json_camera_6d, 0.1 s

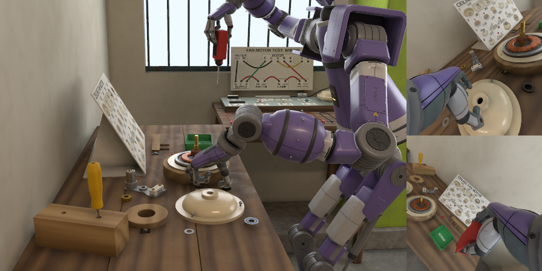R 58 -357 1579, -1 96 29, -95 8 -31, 36, tips 17 13 124, 24 63 126, 7 66 124, -10 43 55. L 16 134 1097, 4 91 40, 96 8 -27, 30, tips 16 -16 107, 16 -78 108, 6 -44 74, -10 -40 66. Base. Camera 509, 1 -96 -29
{"right": {"position": [0.058, -0.357, 1.579], "rotation": [0.319, 0.280, -0.905, -0.948, 0.079, -0.310], "gripper": 0.036, "thumb": [0.017, 0.013, 0.124], "index": [0.024, 0.063, 0.126], "middle": [0.007, 0.066, 0.124], "ring": [-0.010, 0.043, 0.055]}, "left": {"position": [0.016, 0.134, 1.097], "rotation": [0.281, -0.399, 0.873, 0.959, 0.076, -0.273], "gripper": 0.030, "thumb": [0.016, -0.016, 0.107], "index": [0.016, -0.078, 0.108], "middle": [0.006, -0.044, 0.074], "ring": [-0.010, -0.040, 0.066]}, "base": [0.000, 0.000, 0.000]}

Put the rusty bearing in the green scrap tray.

{"right": {"position": [0.058, -0.358, 1.578], "rotation": [0.319, 0.281, -0.905, -0.948, 0.080, -0.310], "gripper": 0.021, "thumb": [0.020, 0.057, 0.111], "index": [0.020, 0.041, 0.117], "middle": [0.005, 0.047, 0.114], "ring": [-0.010, 0.043, 0.055]}, "left": {"position": [0.016, 0.129, 1.096], "rotation": [0.282, -0.400, 0.872, 0.958, 0.076, -0.275], "gripper": 0.030, "thumb": [0.017, -0.016, 0.107], "index": [0.016, -0.078, 0.108], "middle": [0.006, -0.044, 0.074], "ring": [-0.010, -0.040, 0.066]}, "base": [0.000, 0.000, 0.000]}
